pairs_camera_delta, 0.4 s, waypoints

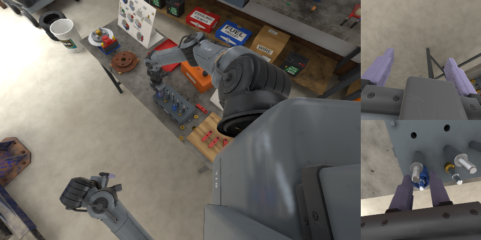R -140 -183 1047, -1 39 92, 70 66 -27, 32. L -301 291 657, 0 38 93, 9 -92 37, 94. Base. Head -85 68. Camera 1019, 0 -38 -93

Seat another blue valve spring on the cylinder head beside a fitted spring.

R: position x=+3 y=-4 z=-13 rotation rx=+0.1 ry=+0.0 rz=+0.0 grip=+12
